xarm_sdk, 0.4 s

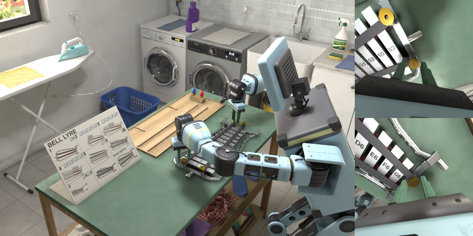R 372 -393 66, -2 0 -100, 52 -85 -1, 36. L 608 20 66, 0 0 -100, 91 41 0, 36. Base. Camera 408 1421 1145, 14 -85 -51, -99 -16 0
right.set_servo_cartesian([371.6, -393.3, 65.9, -179.5, 0.7, 31.5])
right.set_gripper_position(282)
left.set_servo_cartesian([607.5, 19.6, 65.9, 179.9, 0.2, 114.0])
left.set_gripper_position(282)
base.move(0.0, 0.0, 0.0)

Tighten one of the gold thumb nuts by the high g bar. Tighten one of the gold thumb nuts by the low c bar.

right.set_servo_cartesian([371.5, -393.4, 66.0, -179.7, 0.7, 2.4])
right.set_gripper_position(139)
left.set_servo_cartesian([607.3, 19.4, 65.9, 179.9, 0.2, 84.8])
left.set_gripper_position(143)
base.move(-0.2, -0.1, 0.0)
